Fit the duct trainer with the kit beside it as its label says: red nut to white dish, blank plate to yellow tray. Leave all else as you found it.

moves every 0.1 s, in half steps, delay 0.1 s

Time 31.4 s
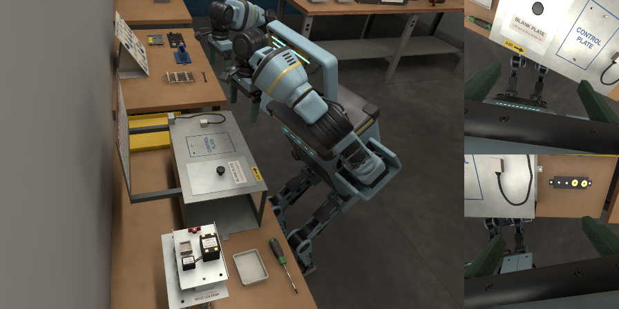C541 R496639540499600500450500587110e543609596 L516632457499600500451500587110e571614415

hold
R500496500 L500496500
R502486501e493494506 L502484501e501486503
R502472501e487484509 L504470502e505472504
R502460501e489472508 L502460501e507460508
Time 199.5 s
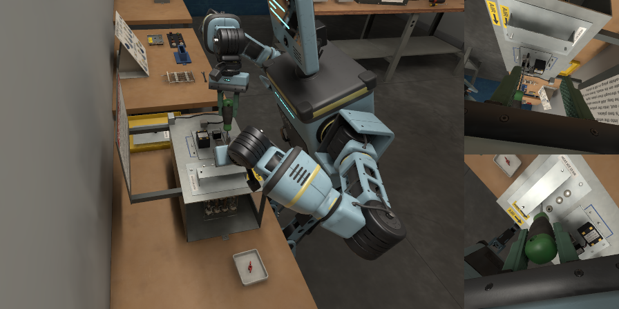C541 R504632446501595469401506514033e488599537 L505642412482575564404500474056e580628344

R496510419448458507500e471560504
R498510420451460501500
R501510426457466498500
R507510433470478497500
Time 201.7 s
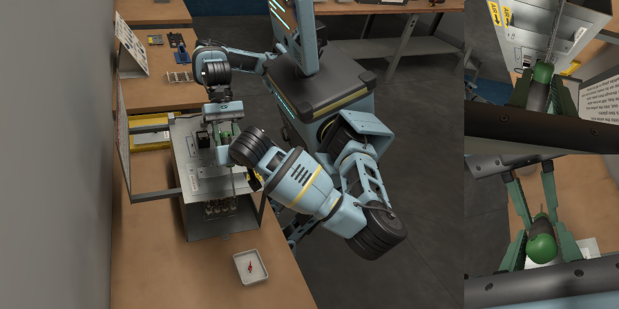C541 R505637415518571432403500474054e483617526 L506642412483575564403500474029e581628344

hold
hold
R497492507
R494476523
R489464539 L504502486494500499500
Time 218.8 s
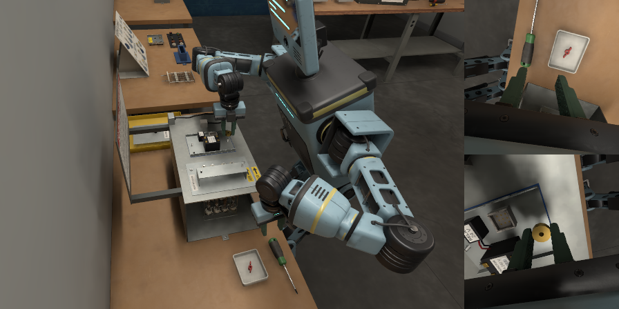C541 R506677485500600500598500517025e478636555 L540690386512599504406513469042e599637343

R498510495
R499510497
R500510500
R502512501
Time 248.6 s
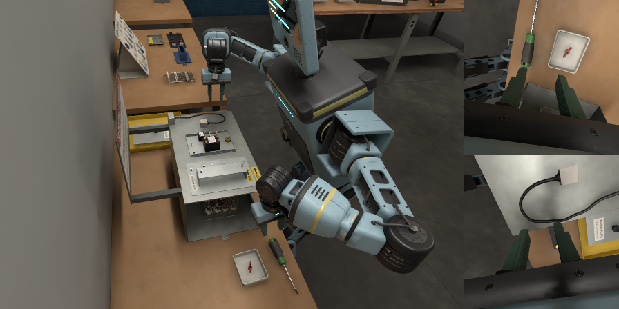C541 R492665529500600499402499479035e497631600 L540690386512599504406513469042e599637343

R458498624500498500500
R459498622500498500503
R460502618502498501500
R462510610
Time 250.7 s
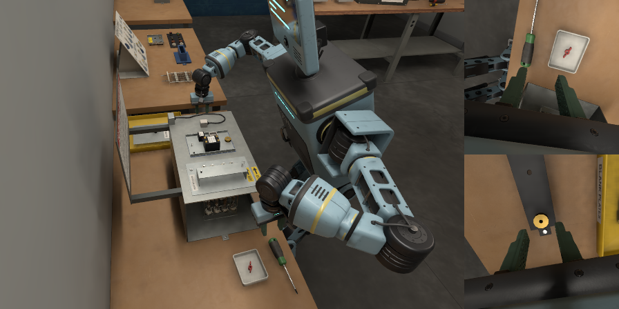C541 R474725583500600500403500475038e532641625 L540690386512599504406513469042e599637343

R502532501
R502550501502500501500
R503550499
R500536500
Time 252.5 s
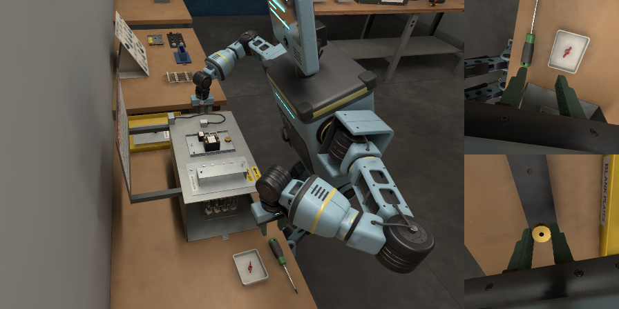C541 R474725583499600500404499473025e532641625 L540690386512599504406513469042e599637343

R500374496499466497500
R500372496500452500500
R500372496500444500500
R500372491498440499500
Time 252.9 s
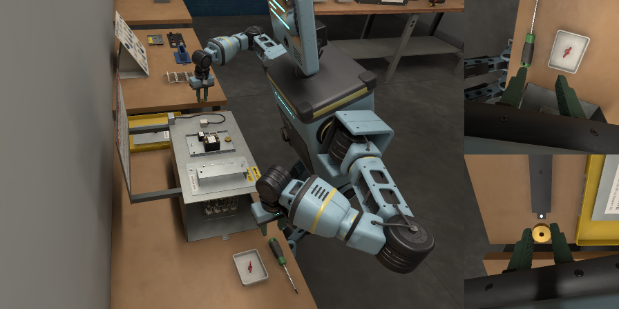C541 R475698582499600500414500450025e537637627 L540690386512599504406513469042e599637343

R499380484498438499500
R498396471500438500500
R498414453500436500500
R499436431501436498500e431502472
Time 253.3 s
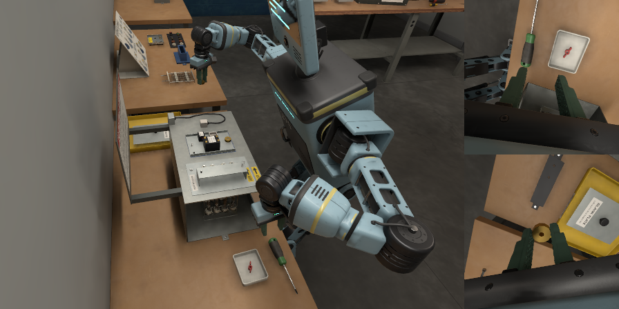C541 R475672579499600500445499416025e533636626 L540690386512599504406513469042e599637343

R498458413501438498500e422500464
R497480393500438500500
R497496379498438499500
R497500373498438499500e408500428
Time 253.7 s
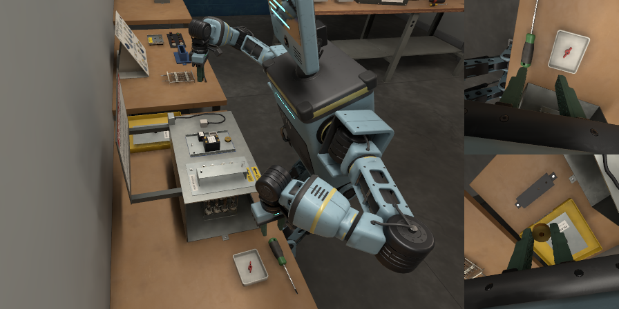C541 R475662557499600500496500400025e511637614 L540690386513599504406513469042e599637343

R499504369498438499500e415482423
R497504369497438501500e423468418
R496504370497440501500e429466410
R498502371498438499500e434476401
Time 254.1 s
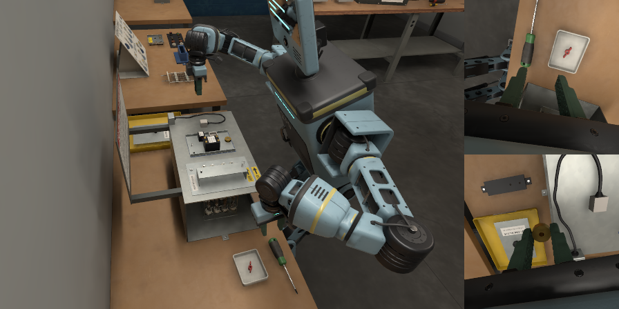C541 R474662528500600500543500409025e494631596 L540690386513599504406513469042e599637342

R498504371498438499500e442476393
R496504370497438501500e452470390
R496506370497438501500e460480387
R497506373499440502500e467494381
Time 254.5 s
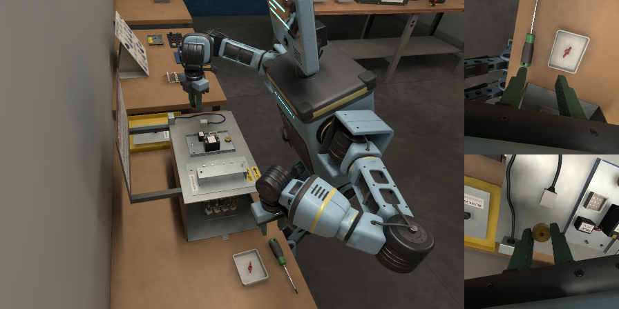C541 R473663500500600500579500439025e482626571 L540690386513599504406513469042e599637343

R496516386499446502500e477504392
R497540412498458499500
R497558446498474499500
R498560477497488501500
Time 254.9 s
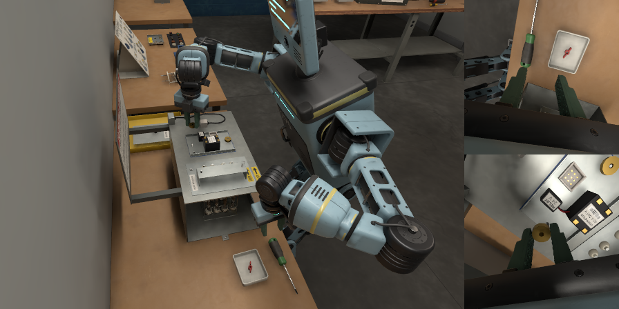C541 R473669478501600501596500472025e479630552 L540690386513599504406513469042e599637343

R498546495
R500522500
R500506500
hold
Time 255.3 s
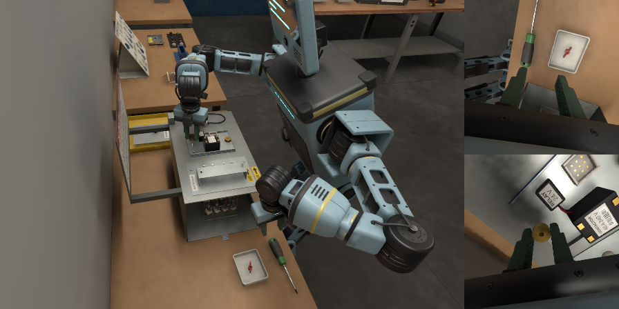C541 R473677476500600499597500475025e478633552 L540690386512599504406513469042e599637343

hold
R500500500
R500504496
R499506493503500499500
R498508495
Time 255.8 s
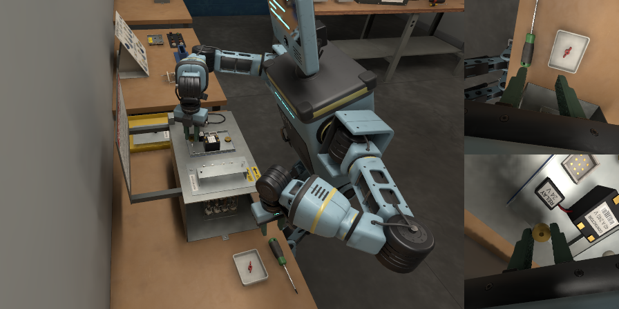C541 R473678475500600500597500475025e478634551 L540690386512599504406513469042e599637343

R499510497500500500500
R500512500
R502512501
R500510500
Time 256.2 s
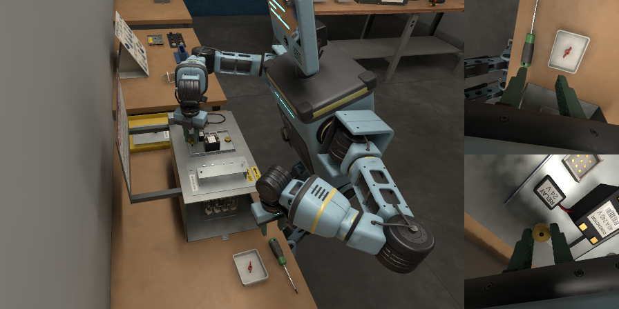C541 R473680475500600500597500475025e478635551 L540690386512599504406513469042e599637343

R500510500
R500510500
R500512500
R500510500
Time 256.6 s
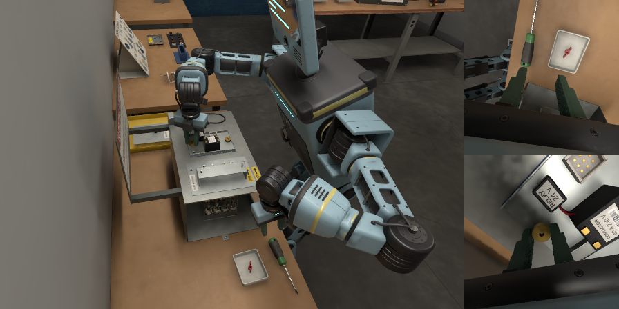C541 R473682475500600500597500475025e478636551 L540690386512599504406513469042e599637343

hold
R500500500
hold
hold
hold
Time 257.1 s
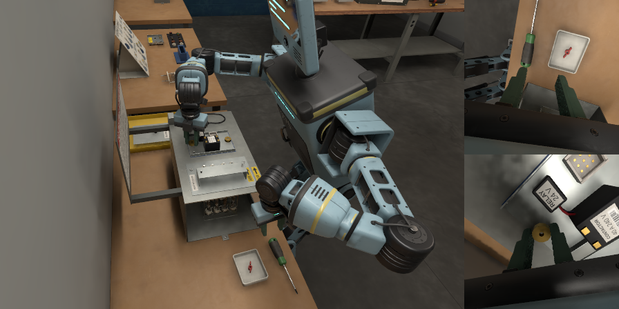C541 R473682475500600500597500475025e478636551 L540690386512599504406513469042e599637343

hold
hold
R500500500500522500500
R500500500500548500500
R500500500500576500500
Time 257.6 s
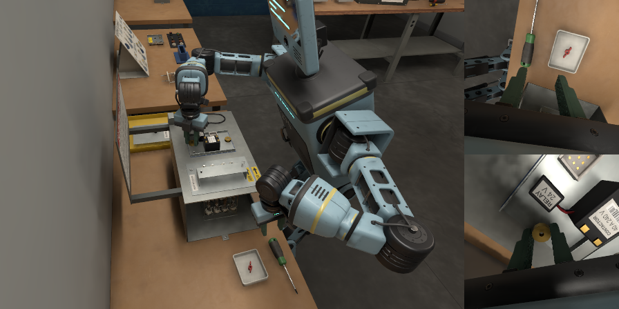C541 R473682475500600500591500458025e478636551 L540690386512599504406513469042e599637343

R500500500500600500500e500496500
R500500500502610501500
R500500500502612501500
R500500500502614501500e500496500
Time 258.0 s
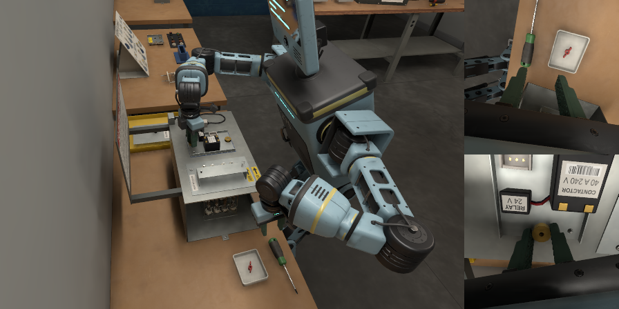C541 R473682475500600500534500406025e478636551 L540690386512599504406513469042e599637343

R500500500503614499500
R500500500503612499500
R500500500504612500500e501494498
R500500500504614502500
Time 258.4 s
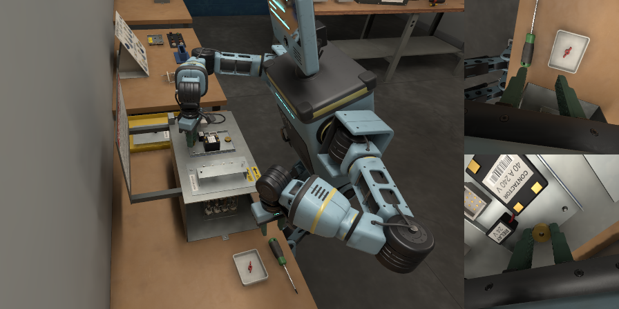C541 R473682475500600500452500412025e478636551 L540690386512599504406513469042e599637343

R500500500504614502500
R500500500503612499500e500494500
R501500498501612498500
R501500498502614501500
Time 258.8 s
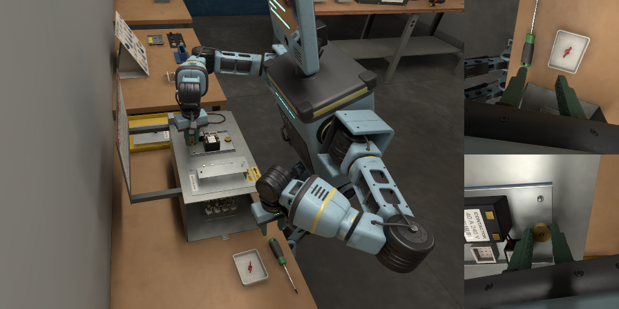C541 R473682475500600500405500468025e478635551 L540690386513599504406513469042e599637343

R501500498502614501500e500494500
R498500499500612500500
R498500499500612500500
R498500499502614501500e501494503
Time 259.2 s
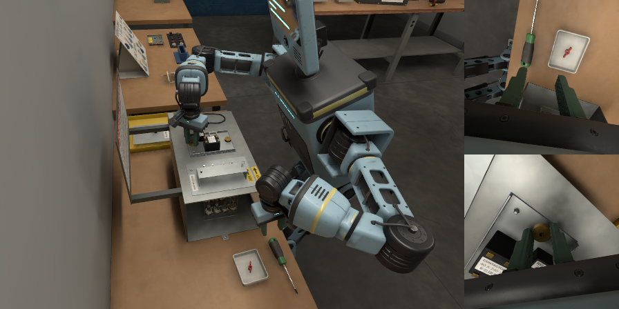C541 R473682475500600500419500559025e478634551 L540690386512599504406513469042e599637343

R498500499502614501500
R498500499502614501500
R498500499502612501500e500494500
R498500499504612502500
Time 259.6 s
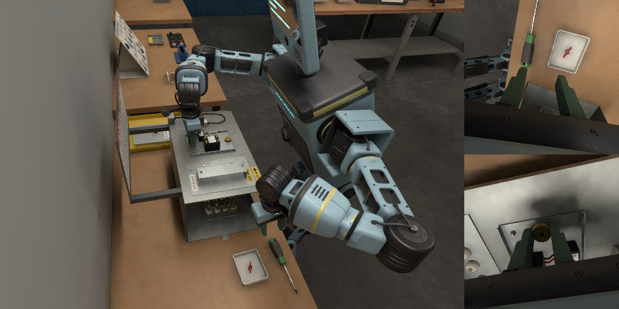C541 R473682475501600500481500598025e478633551 L540690386512599504406513469042e599637343

R498500499504614502500
R498500499504614502500e501492503
R498500499502616501500
R498500499502614501500
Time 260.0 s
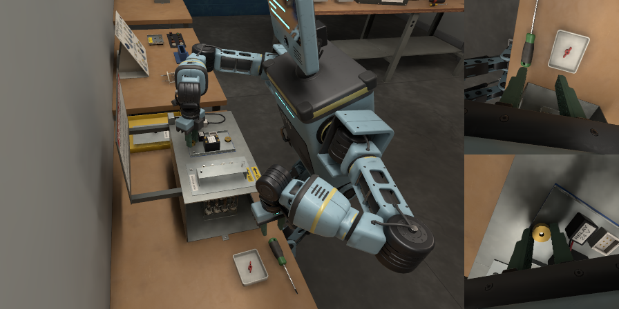C541 R473682475501600500561500579025e478632551 L540690386512599504406513469042e599637343

R498500499502594501500e501492503
R500500500502564501510
R500500500500514500507
R500500500500466500500
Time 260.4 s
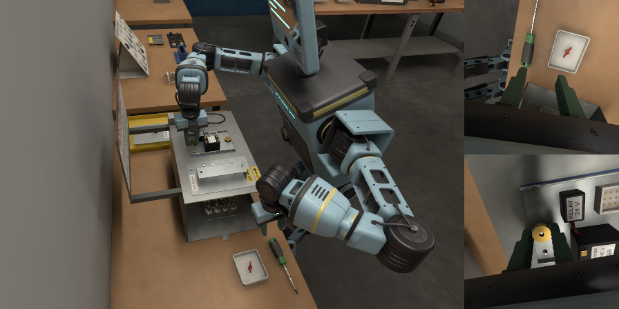C541 R473682475500600500594500534032e479631552 L540690386512599504406513469042e599637343

R500500500500424500500
R500500500500396500500e500502500
R500500500498386499500
R500500500498386499500
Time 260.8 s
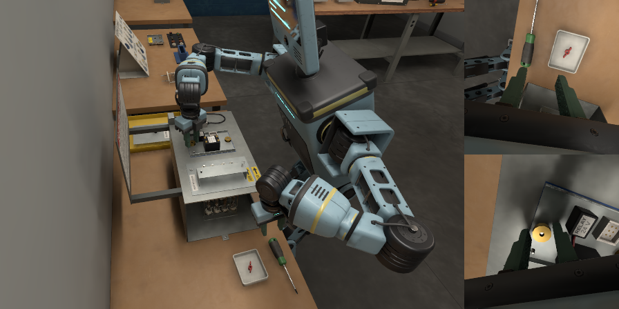C541 R473682475500600500551500586032e478632551 L540690386512599504406513469042e599637343

R500502500500386500500e499504497
R500500500499386502500
R500498500498386499500
R500500500498388499500e500502500
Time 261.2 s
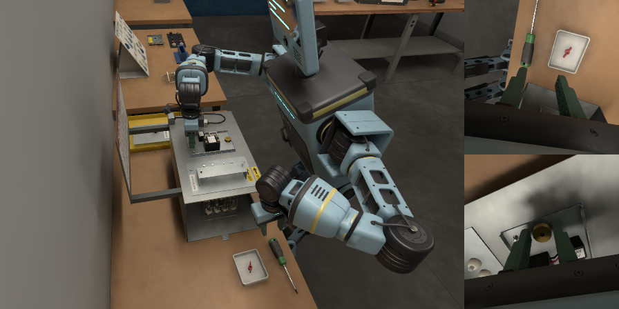C541 R473682475500600500468500595032e478634551 L540690386512599504406513469042e599637343

R500502500498388499500
R500500500500388500500
R500500500500388500500e500502496
R500500500498386499500
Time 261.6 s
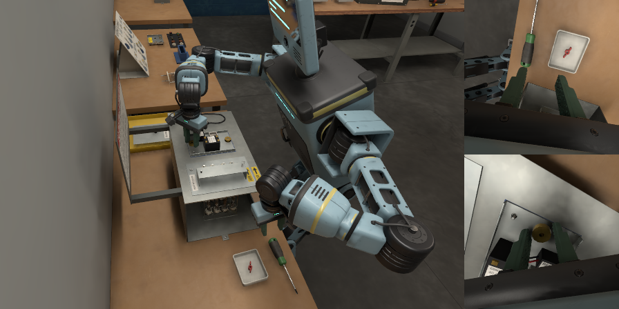C541 R473682475500600500408500539032e478634551 L540690386512599504406513469042e599637343

R500500500498386499500
R500502500500388500500e500502500
R500500500499388502500
R500498500497386501500
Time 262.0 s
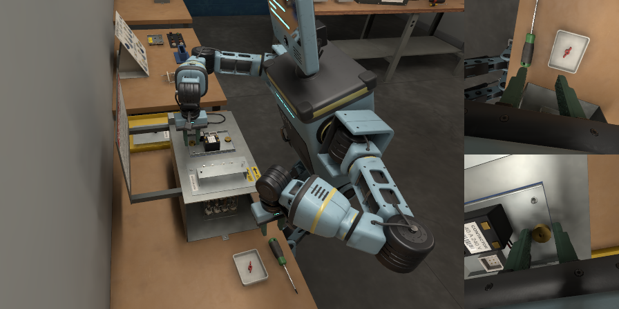C541 R473682475500600500406500466032e478635551 L540690386512599504406513469042e599637343

R500500500498386499500e500502500
R500500500500388500500
R500500500500388500500
R500500500498386499500e500502500
